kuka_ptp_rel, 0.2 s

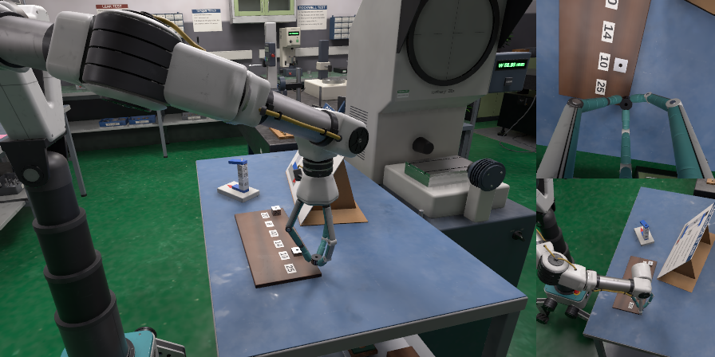R joints 83 40 -110 65 -85 66 -140, 619 -263 40, 0 0 -100, 97 -26 0, 18, tips 0 -14 199, 14 8 199, -14 8 199. Torso joints 484. Base. Camera 422 -883 498, 14 91 -38, 99 -17 -3

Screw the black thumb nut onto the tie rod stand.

PTP_REL {A1 4.32, A2 2.04, A3 -0.77, A4 5.71, A5 -0.33, A6 0.79, A7 1.91}
GRIP(3.4)
SET_torso({t1 1.5})
